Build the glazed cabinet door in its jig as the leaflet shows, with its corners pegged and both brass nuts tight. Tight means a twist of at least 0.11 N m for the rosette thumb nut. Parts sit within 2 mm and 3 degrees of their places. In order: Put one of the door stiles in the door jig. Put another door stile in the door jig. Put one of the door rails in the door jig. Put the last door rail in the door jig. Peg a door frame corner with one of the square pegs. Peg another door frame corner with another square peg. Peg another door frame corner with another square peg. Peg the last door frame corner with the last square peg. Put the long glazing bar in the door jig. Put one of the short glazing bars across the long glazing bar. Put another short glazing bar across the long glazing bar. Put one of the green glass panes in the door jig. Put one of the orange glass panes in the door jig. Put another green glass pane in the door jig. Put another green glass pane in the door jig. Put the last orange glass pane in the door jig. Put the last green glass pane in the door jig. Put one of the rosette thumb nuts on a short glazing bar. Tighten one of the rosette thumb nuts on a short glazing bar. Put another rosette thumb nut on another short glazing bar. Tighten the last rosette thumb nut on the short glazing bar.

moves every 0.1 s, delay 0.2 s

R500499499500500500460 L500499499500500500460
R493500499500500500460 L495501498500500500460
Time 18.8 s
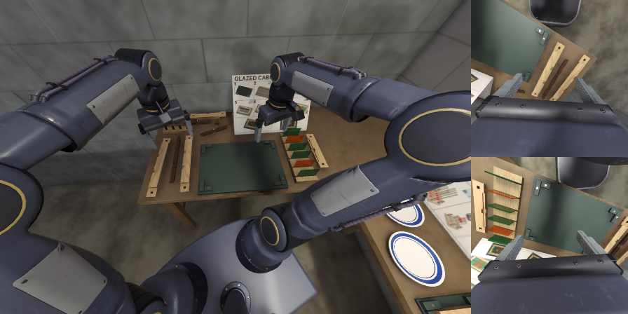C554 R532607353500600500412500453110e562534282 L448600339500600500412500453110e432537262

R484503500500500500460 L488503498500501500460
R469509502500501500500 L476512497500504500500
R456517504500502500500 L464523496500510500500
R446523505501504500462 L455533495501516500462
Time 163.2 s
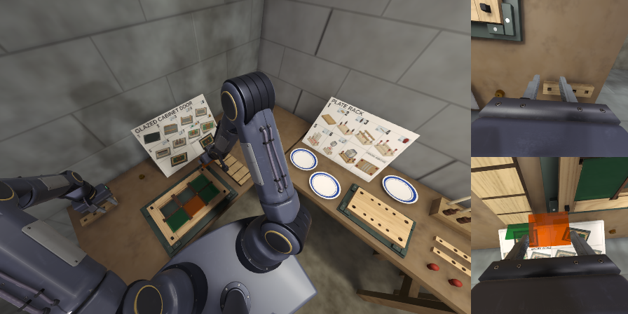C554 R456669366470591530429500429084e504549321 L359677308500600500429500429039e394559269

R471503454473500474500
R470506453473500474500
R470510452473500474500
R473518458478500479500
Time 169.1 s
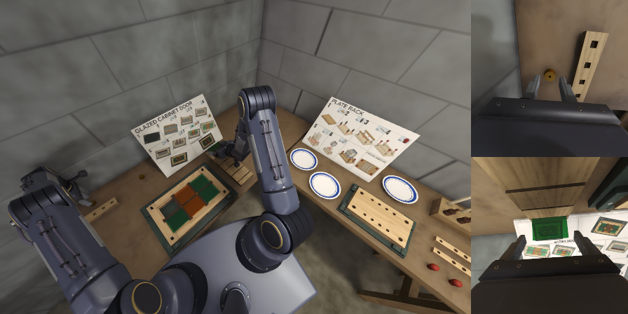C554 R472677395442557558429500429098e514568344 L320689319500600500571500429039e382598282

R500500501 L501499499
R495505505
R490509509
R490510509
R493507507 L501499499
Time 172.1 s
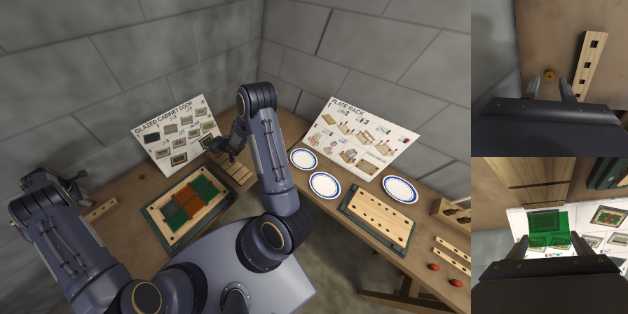C554 R463669395443559557429500430084e511560336 L320689319500600500571500429039e382598282

R457501451479500479500
R458503449476500476500
R460504448475500475500
R462505446474500475500e468518494
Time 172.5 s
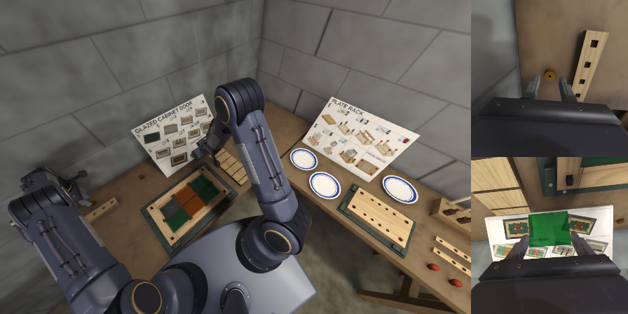C554 R445668376461583539429500429084e497553322 L320689319500600500571500429039e382598282

R464505445474500475500e465529501
R468507443474500475500
R471509439474500475500
R477513437476500476500
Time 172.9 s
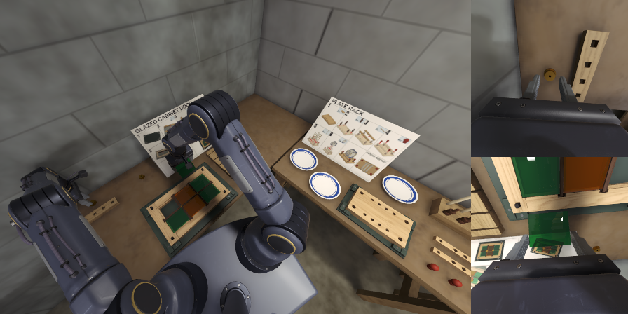C554 R427671351500600500429500430084e482564319 L320689319500600500571500429039e382598282

R483516438479500479500
R489519442484500485500
R493520450490500491500
R496517465495500496500
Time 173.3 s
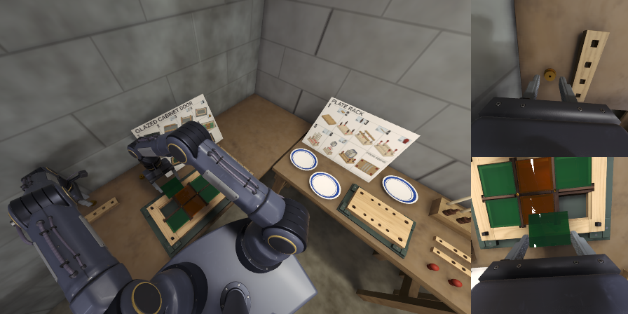C554 R419678325529591471429500430084e466586316 L320689319500600500571500429039e382598282

R497514478
R499507491
hold
hold
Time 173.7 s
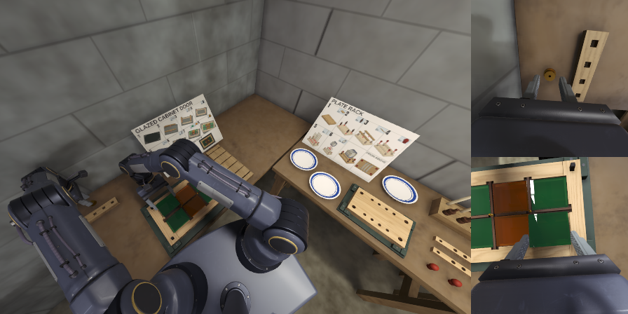C554 R417684315532589467429500430084e462591313 L320689319500600500571500429039e382598282

R502500499500500500500
R502501499499500499500
R501503500
R501503500
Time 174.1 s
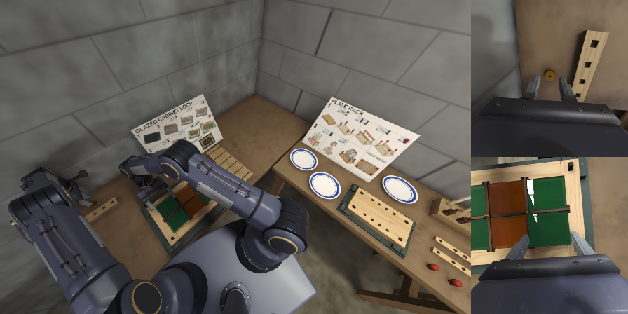C554 R417684315533588466429500430084e462591313 L320689319500600500571500429039e382598282

R502504499
R502503498
R503502498
R504500497
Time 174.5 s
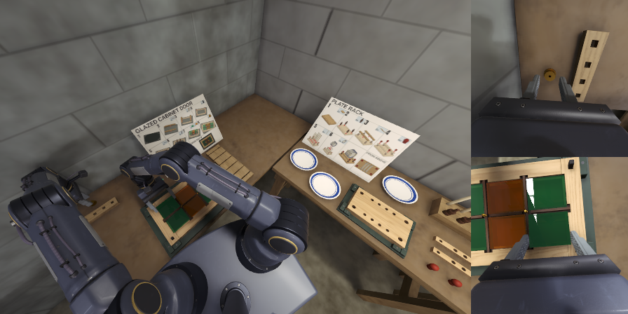C554 R417686314533588466429500430084e462593313 L320689319500600500571500429039e382598282

hold
hold
hold
L501507498
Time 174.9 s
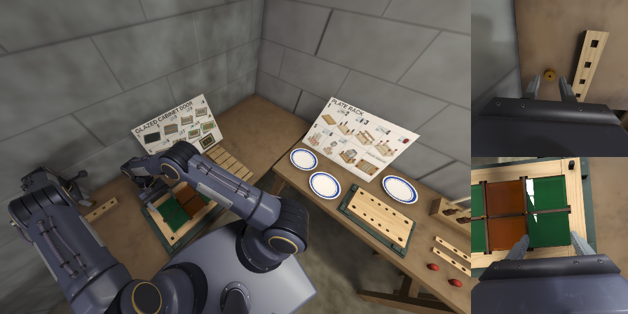C554 R418686314533588466429500430084e462592313 L320689319500600500571500429039e382598282

L501515498
L501516498
L501510499
hold
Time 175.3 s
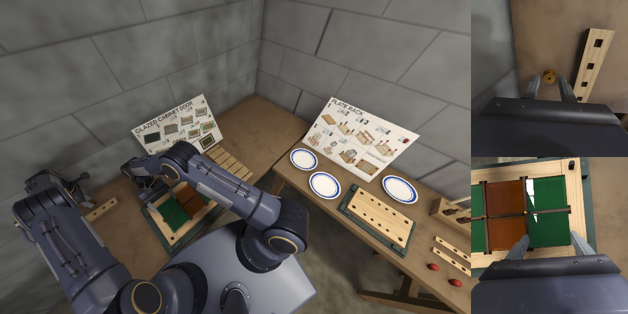C554 R418686314533588466429500430084e462592313 L320695319500600500571500429039e381602282

hold
hold
R502500499500500500510 L502499500500500500476
R502500499500500500507
hold
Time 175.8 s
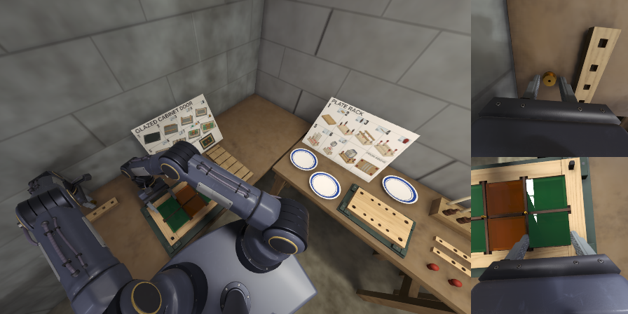C554 R418686314533588466429500430084e462592313 L320696319500600500571500429039e381603282

L501498499
hold
hold
hold
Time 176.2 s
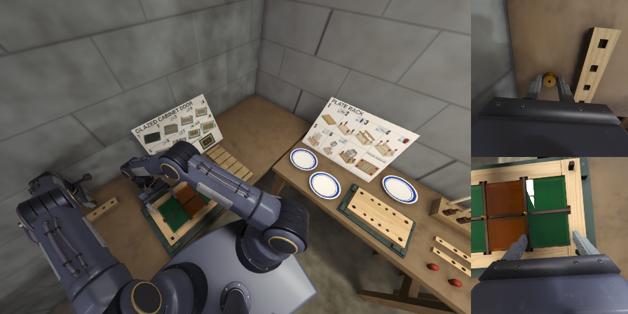C554 R418686314533588466429500430091e462592313 L320696319500600500571500429024e381603282

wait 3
R502496500 L502495499
R502492500 L503490500
R501487500 L513485501
R503485499 L526483503500499500500
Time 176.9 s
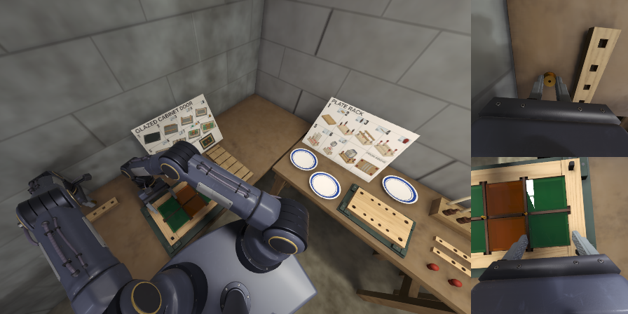C554 R418685314533588466429500430091e462591313 L320695319500600500571500429024e382601282

R513483499 L543480506500497501500
R525483498501500501500 L555480508500494500500
R539483498504500503500 L562481509500491500500
R549483497506500505500 L561483508499488500500
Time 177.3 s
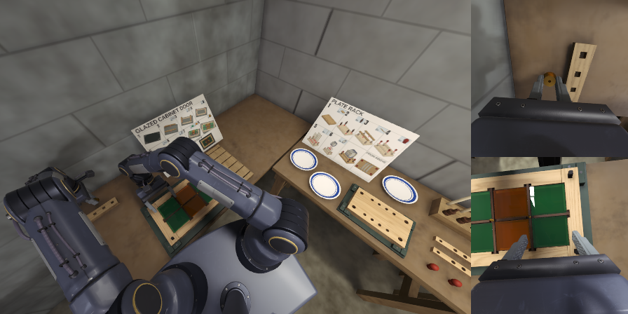C554 R423678313533589467429500430091e466582313 L336687321500600500574501432024e391584286

R557483498508500508500 L563484507499485500500
R560483498510500510500 L564486505500484499500
R561484497511500510500 L566487502500484499500
R562484497511500510500 L567488500500484500500
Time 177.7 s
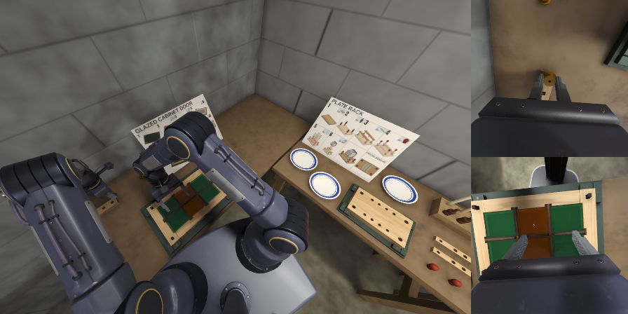C554 R445672313522595478429500430091e482557311 L362681324500600500586500449024e408568289

R564484498511500511500 L568490496500483500500
R563485498511500511500 L568493493500483500500
R561486497509500509500 L567495489500483499500
R558488496507500506500 L566497486500483499500
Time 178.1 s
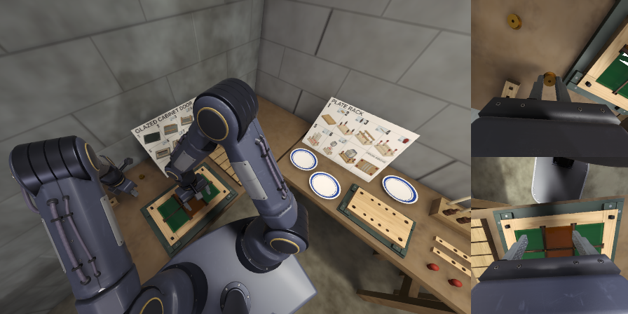C554 R467666312508599491429499430091e505539304 L386677324500600500595500468024e427557289

R548492496504500503500 L565499483500485499500
R535496496 L565501482499487500500
R520499498 L561504483499490500500
R508500499 L555508484500494500500
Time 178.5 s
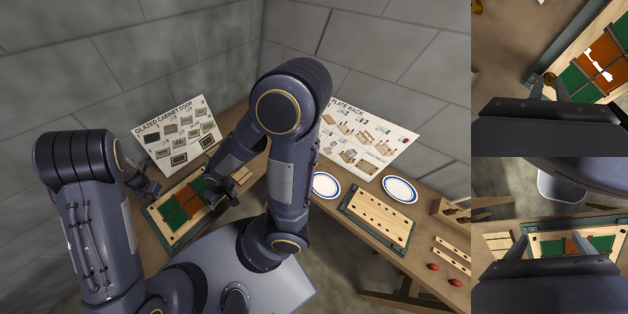C554 R488662311499600500429499430091e523533299 L413676318500600500600500491024e445551286

L540511488500497499500
L524512492
L511509496
hold
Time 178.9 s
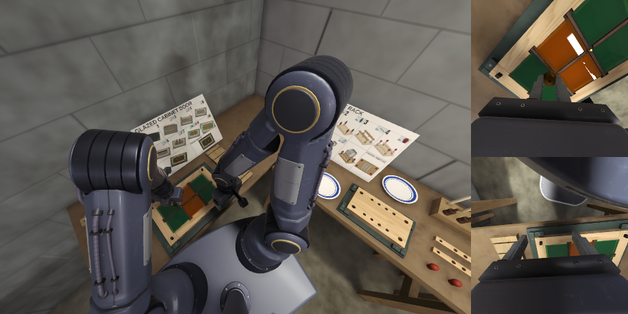C554 R492662311500600500429500430091e524533299 L434681313500600500600500499024e456552286

hold
hold
hold
hold
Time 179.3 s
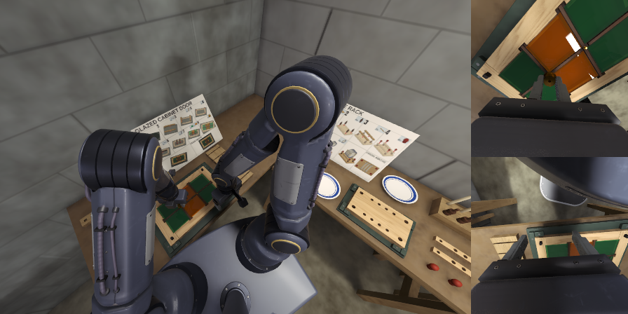C554 R492662311500600500429500430091e524533299 L435682312501600500600499499024e456552286

L499500499
hold
hold
L500499499
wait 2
L500501499501500501500
L500504498
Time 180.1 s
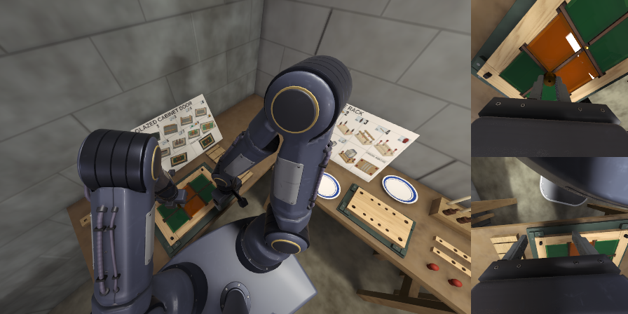C554 R492662311500600500429500430091e524533299 L435682312500600500600500499024e455552286

L500505498
L499505499
L500505499
L500505499
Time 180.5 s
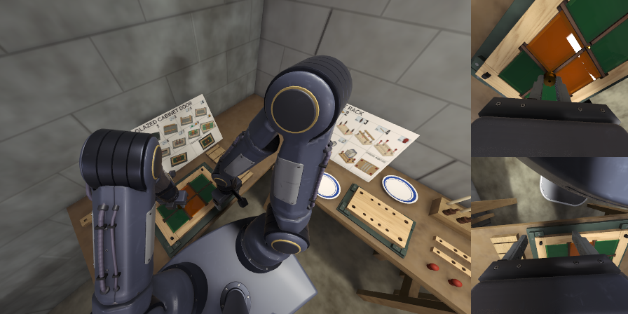C554 R492662311500600500429500430091e524533299 L435684312500600501600500499024e455553287

L500504499
hold
L500499499
hold
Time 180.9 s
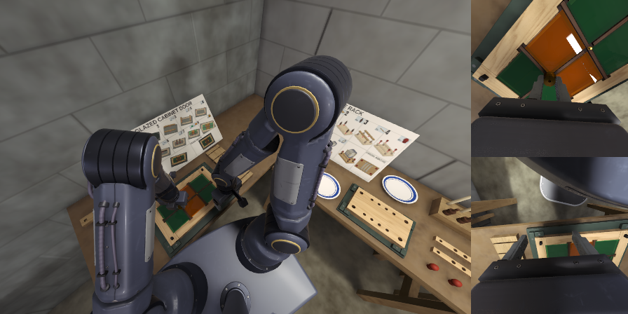C554 R492662311500600500429500430091e524533299 L435685312500600501600500499024e454554288

hold
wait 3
L500500499500525501500
L500500499499550501500
L500500499499560500500
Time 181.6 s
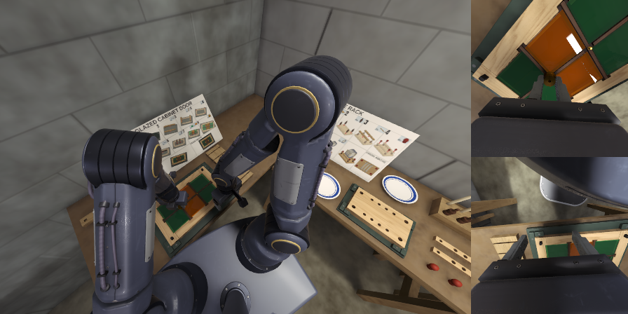C554 R491662311500600500429500430091e524533299 L435685312499600501597501476024e453554288

L500500499500561500500
L500500499500562500500
L500500499500560500500
L500500499499560500490
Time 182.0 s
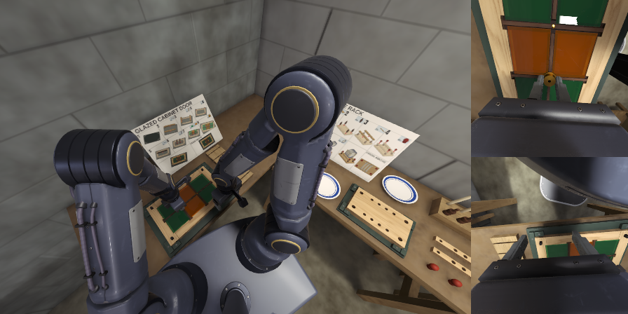C554 R492662311500600500429500430091e524533299 L434685312499600500542501409023e444553288

L501500499499561500500
L501500498499562500500
L500500498500560500500e475502498
L500500498500561500500
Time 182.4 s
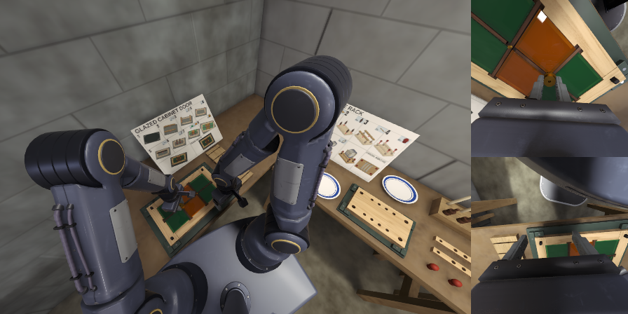C554 R492662311500600500429500430091e524533299 L435685312499600500456500410023e436553287

L500500498499562500500
L501500498499561501500
L501500498499561501500
L500501498499560500500
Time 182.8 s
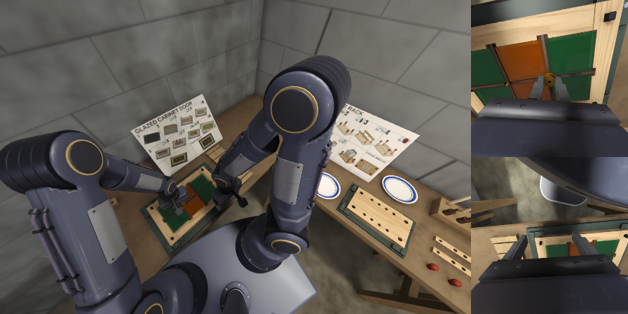C554 R492662311500600500429500430091e524533299 L435686312499600501405500469023e426554286

L500501498499560500500
L500501498499561500500
L500501497499562501500
L500501497500561501500
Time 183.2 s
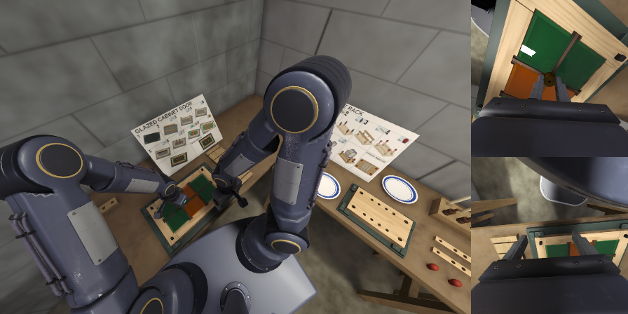C554 R492662311500600500429500430091e524533299 L435686312500600500416500555023e416556284

L500501497500560500500
L500501497499561500500
L500501497499561501500
L500501497500562501500
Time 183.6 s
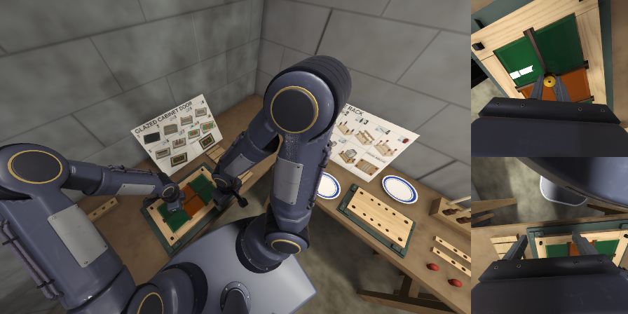C554 R492662311500600500429500430091e524533299 L435686312500600501490499599023e407560282

L500501498500561501500
L500501498499561501500
L500501498499560501500
L500501498499561500500
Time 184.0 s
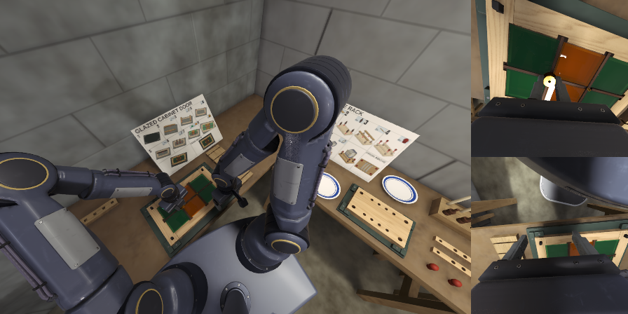C554 R492662311500600500429500430091e524533299 L435686312499600500572500569023e400565281

L499501498500557500510
L500501498500535500500
L500501498500509500500
L500500499500477500500e502499501
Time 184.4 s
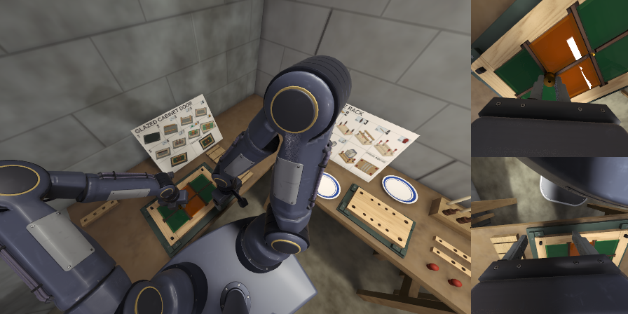C554 R492662311500600500429500430091e524533299 L435686312500600501600500501033e395568280

L500499499500453500500
L501499499500441500500
L501499499500438500500
L500499499500439500500
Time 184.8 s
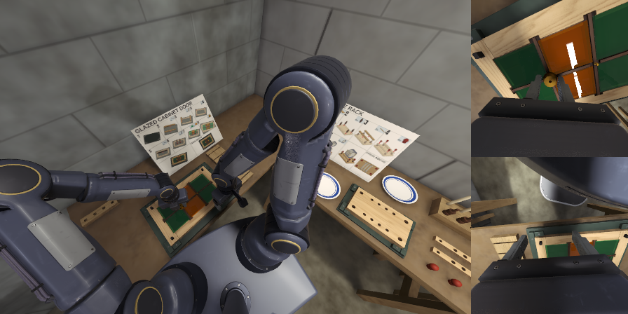C554 R492662311500600500429500430091e524533299 L435686312499600500584500554033e398566280

L500499499500438500500
L500500499500439500500
L501500499501438500500
L500499499501439500500
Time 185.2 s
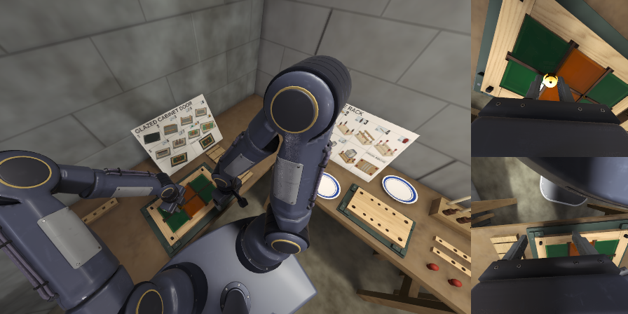C554 R492662311500600500429500430091e524533299 L435686312500600500500500600033e405562282

L500499499500438500500
L501499500500439500500
L501500500500440500500
L500500499501439500500
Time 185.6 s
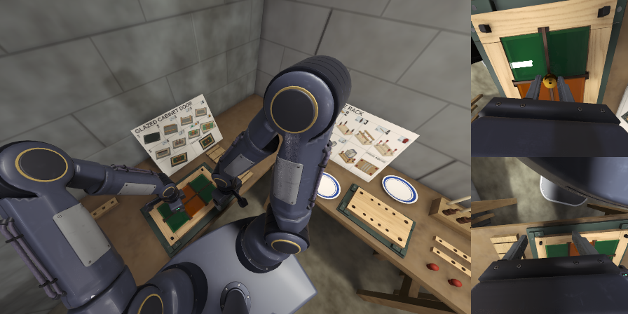C554 R492662311500600500429500430091e524533299 L435686312499600500421499562033e414557284

L500499499501439500500
L501499499501438499500
L501499499500439499500
L500500499500439500500
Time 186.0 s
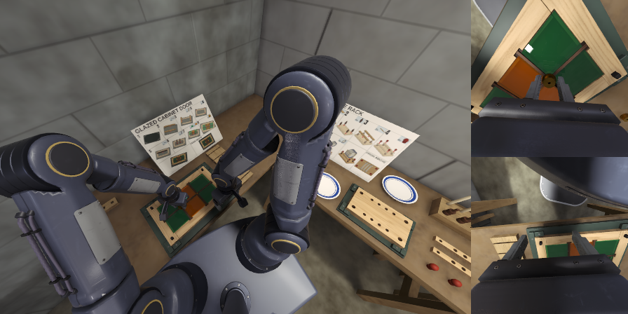C554 R492662311500600500429500430091e524533299 L435686312499600501401500488033e424554285

L500499499500438500500e519498503
L501499499501439500500
L500499499501438500500
L500500499500440500500
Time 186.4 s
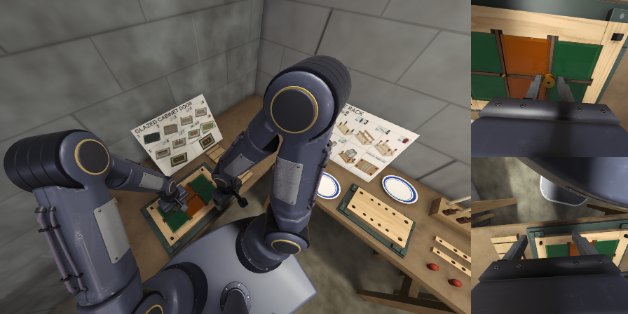C554 R492662311500600500429500430091e524533299 L435686312499600501458500409033e433553287

L500500499500439499500
L501499499501440499500
L500499499501441500500
L500499499500439500500
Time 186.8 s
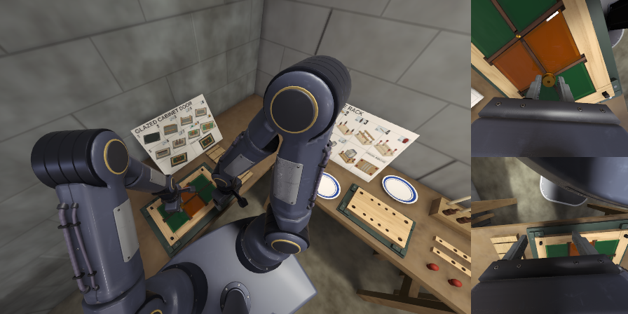C554 R492662311500600500429500430091e524533299 L435686312500600501544501410033e441553288

L501499500500439500500e520503502
L501499500501438500500
L500500499501442500483
L500500499500465500500
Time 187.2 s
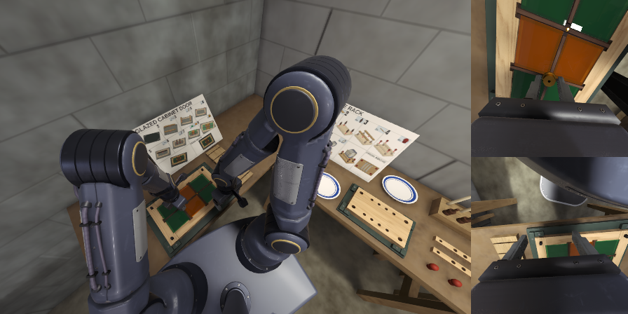C554 R492662311500600500429500430091e524533299 L435686312499600500595501469033e450554288

L500500499500487500500
hold
hold
hold
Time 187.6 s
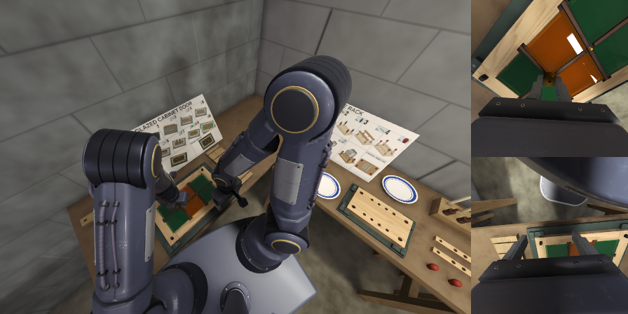C554 R492662311500600500429500430091e524533299 L435686312499600500600501499024e454555289

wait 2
L500499499500525500500
L500500499500550500500
L500500499500561500500
L500500499500561500500
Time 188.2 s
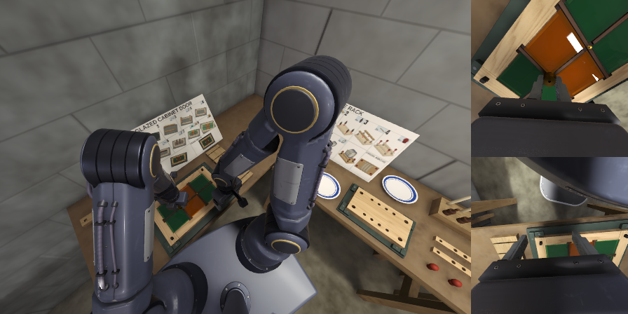C554 R491662311500600500429500430091e524533299 L435686312499600500597501476024e450554288

L500500499500560500500
L501500498500561500500
L501500498500560501500
L501500498499561501500
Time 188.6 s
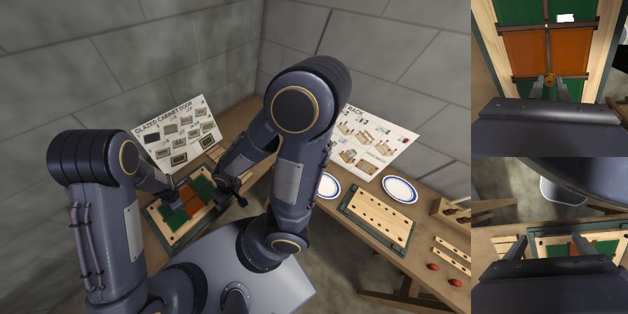C554 R492662311500600500429500430091e524533299 L435686312500600501531501405024e441553287

L501500498499561500500
L501500498499561500500e475502497
L501500497499561500500
L501500497499561500500
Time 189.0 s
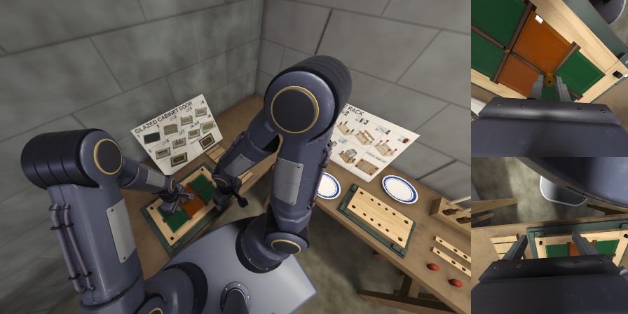C554 R492662311500600500429500430091e524533299 L435686312499600501455500411024e432553286

L501500497499560500500
L501500497499560501500
L500500497499560501500
L500500496499561501500
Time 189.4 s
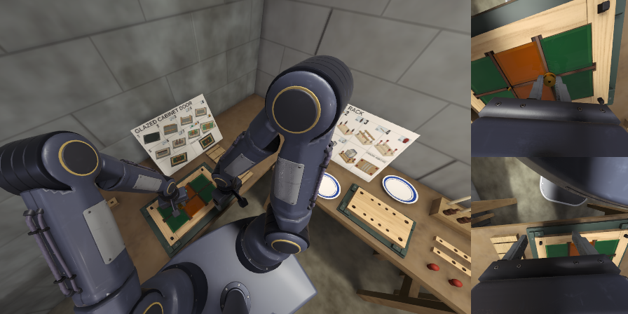C554 R492661311500600500429500430091e525533299 L435686312500600501402500480024e423554285

L500500496499560501500
L500500497499561501500
L499500497499560501500
L499500497499561501500
